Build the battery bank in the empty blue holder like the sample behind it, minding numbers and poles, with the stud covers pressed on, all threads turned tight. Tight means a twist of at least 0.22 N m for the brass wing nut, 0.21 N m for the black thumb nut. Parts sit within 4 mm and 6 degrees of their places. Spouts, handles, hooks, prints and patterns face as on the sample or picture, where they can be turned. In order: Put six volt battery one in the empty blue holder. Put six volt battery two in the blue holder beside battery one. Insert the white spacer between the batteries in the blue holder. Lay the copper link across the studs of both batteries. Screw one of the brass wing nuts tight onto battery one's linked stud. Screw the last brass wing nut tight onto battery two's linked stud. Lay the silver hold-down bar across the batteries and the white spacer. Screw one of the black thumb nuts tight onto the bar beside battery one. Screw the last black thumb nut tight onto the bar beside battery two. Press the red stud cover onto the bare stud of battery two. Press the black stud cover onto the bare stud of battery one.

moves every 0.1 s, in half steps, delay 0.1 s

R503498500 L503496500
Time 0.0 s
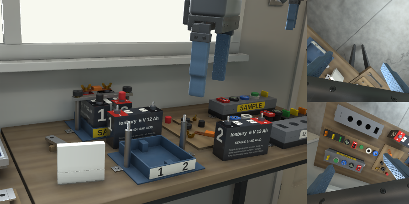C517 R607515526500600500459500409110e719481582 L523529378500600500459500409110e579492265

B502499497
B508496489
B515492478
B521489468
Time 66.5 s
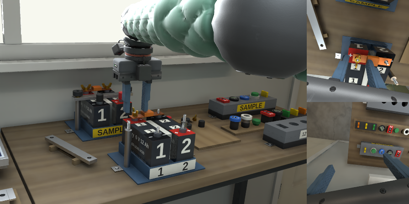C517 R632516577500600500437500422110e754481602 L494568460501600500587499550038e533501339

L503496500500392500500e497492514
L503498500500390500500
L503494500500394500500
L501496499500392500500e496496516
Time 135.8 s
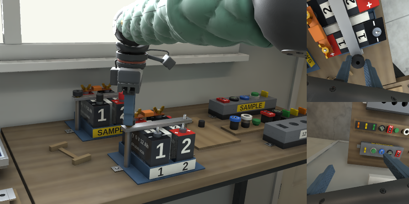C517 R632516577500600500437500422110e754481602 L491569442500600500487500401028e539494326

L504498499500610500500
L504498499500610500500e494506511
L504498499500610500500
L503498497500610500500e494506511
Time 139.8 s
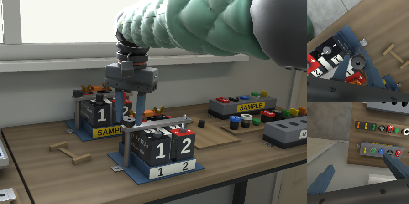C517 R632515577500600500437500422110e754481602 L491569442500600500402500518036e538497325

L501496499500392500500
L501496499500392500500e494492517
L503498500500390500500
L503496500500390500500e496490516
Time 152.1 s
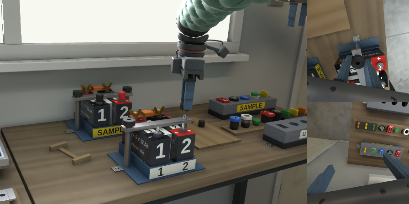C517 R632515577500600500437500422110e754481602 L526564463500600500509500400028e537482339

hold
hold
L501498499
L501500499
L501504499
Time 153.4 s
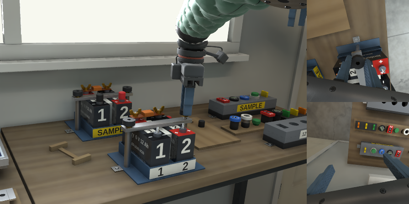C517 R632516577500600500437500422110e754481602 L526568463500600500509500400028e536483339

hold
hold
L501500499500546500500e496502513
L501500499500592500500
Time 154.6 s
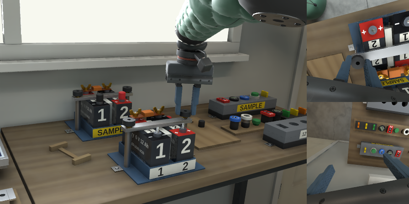C517 R632515577500600500437500422110e754481602 L525569463500600500400500503028e535488339

L501500499500614500500
L501500499500614500500e494510511
L501500499500612500500
L503500500500612500500e494508511
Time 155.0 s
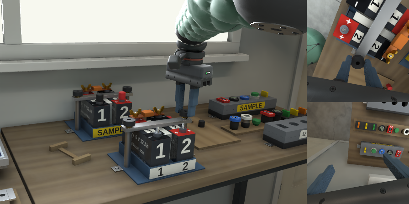C517 R632516577500600500437500422110e754481602 L525569463500600500444500583028e535490338

L503500500500612500500
L503500500500614500500e494510511
L503500497500614500500
L503500497500614500500e494512511
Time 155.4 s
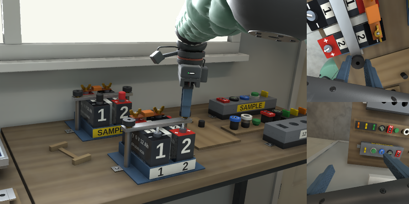C517 R632516577500600500437500422110e754481602 L525569463500600500513500599028e535492338

L503500497500612500500e496504510
L504500499500612500500
L504500499500614500500e494512511
L503500497500604500500
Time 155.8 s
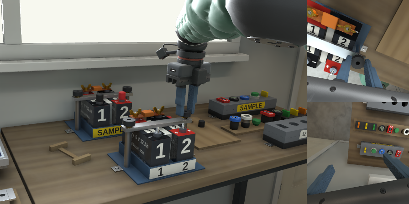C517 R632516577500600500437500422110e754481602 L525569463500600500582500557028e534493338

L503500497500566500500
L503500497500524500510
L501500499500504500508
hold
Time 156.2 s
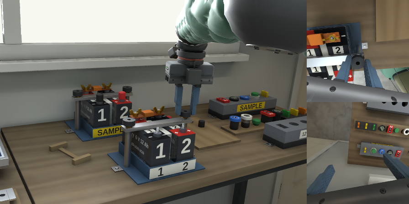C517 R632516577500600500437500422110e754481602 L525569463500600500598500520028e534495338

hold
L501496499500492500500
L503494497500454500500e497494514
L503494497500414500500
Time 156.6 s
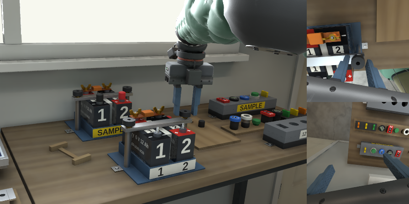C517 R632516577500600500437500422110e754481602 L525569463500600500596500526036e534495338

L503494500500394500500e497490514
L501498499500392500500
L501496499500390500500e497492514
L503498497500388500500
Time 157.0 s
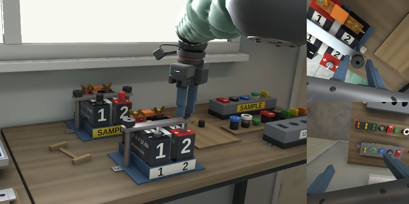C517 R632516577500600500437500422110e754481602 L525569463500600500551500586036e534493338

L501496499500388500500e499488513
L501498499500388500500
L501496499500390500500
L503496500500392500500e497492514
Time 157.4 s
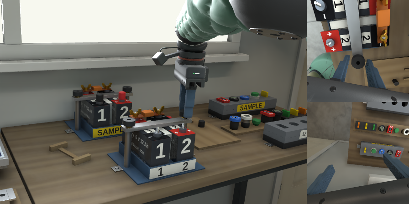C517 R632516577500600500437500422110e754481602 L526569463500600500471500596036e535491338

L501498499500392500500
L501496499500390500500e497490517
L501498499500392500500
L503496500500392500500e497492517
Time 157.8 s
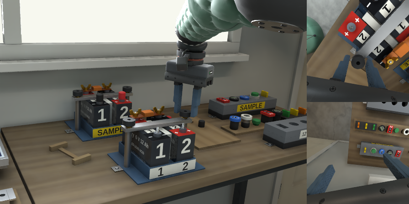C517 R632515577500600500437500422110e754481602 L525569463500600500410500544036e535489338

L501498499500392500500
L501496499500390500500e499488516
L501498499500392500500
L503496500500392500500e497490517
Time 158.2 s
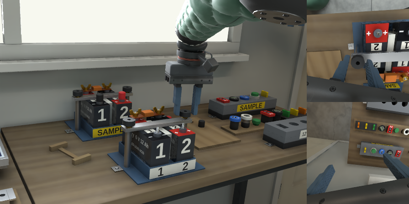C517 R632516577500600500437500422110e754481602 L525569463500600500406500466036e535487339

L501498499500390500500
L501496499500390500500e499488513
L501498499500392500500
L501496499500390500500e499490516
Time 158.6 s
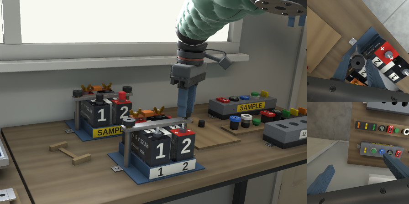C517 R632516577500600500437500422110e754481602 L526569463500600500461500408036e536485339

L501498499500390500500
L501496499501394501500e499490516
L501498499501426501500
hold
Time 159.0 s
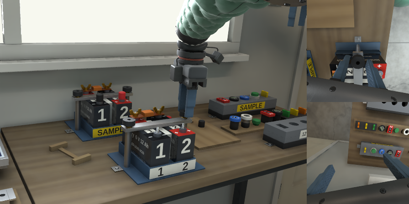C517 R632515577500600500437500422110e754481602 L525569463500600500536500407036e536483340

L503498497500494500500
hold
L501496499
L501496499500500500463
hold
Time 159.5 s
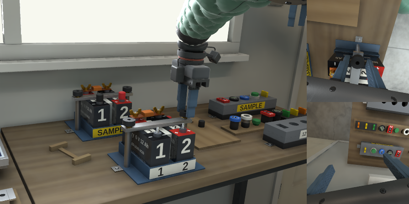C517 R632516577500600500437500422110e754481602 L525569463500600500542500409036e536482340

hold
L501498499
L501498499500504500500
L501498499500538500500
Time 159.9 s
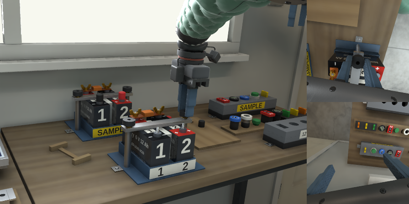C517 R632516577500600500437500422110e754481602 L525569463500600500542500409027e536482340

L501498499500580500500e494508511
L501498499500604500500
L501498499500610500500e493514513
L501498499500612500500
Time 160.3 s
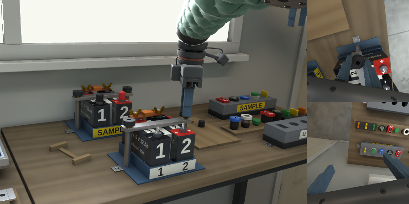C517 R632515577500600500437500422110e754481602 L525569463500600500495500400027e536484340

L501498499500612500500e494510511
L501498499500608500500
L501498499500606500500e494508511
L501498499500608500500
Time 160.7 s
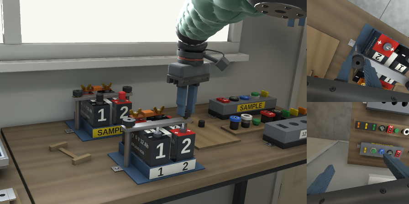C517 R632516577500600500437500422110e754481602 L525569463500600500423500437027e536486339

L501498499500612500500
L501498499500608500500e494510511
L503498500500608500500
L503498500500612500500e494508514
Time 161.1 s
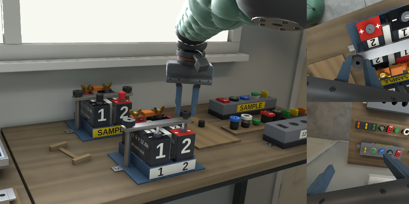C517 R632516577500600500437500422110e754481602 L525569463500600500401500511027e535488339

L503498500500610500500
L503498500500610500500e494508511
L503498500500608500500
L503498500500610500500e494508511
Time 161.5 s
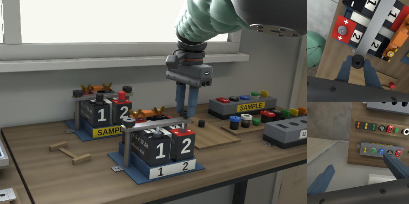C517 R632516577500600500437500422110e754481602 L525569463500600500440500580027e535490338

L503498500500610500500
L504498499500610500500e494510511
L503498497500608500500
L503498497500608500500e496506510
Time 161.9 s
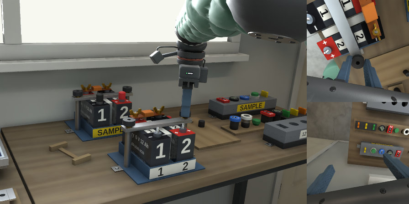C517 R632516577500600500437500422110e754481602 L525569463500600500518500598027e535492338

L503498497500608500500
L503498497500612500500
L503498497500610500500e494510511
L503498497500582500500
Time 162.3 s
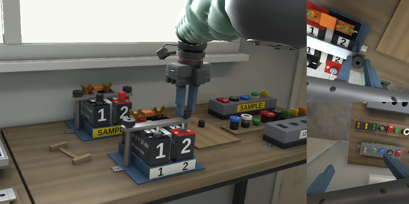C517 R632516577500600500437500422110e754481602 L525569463500600500584500554027e534494338

L501498499500536500500
hold
hold
L503498497500498500510
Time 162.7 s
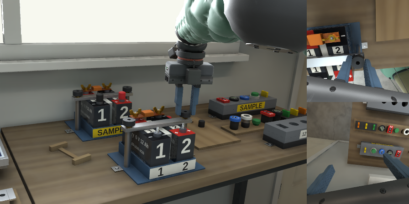C517 R632515577500600500437500422110e754481602 L525569463500600500598500520027e534494338

hold
hold
hold
L501496499500490500500
L500496500500452500500e497494514
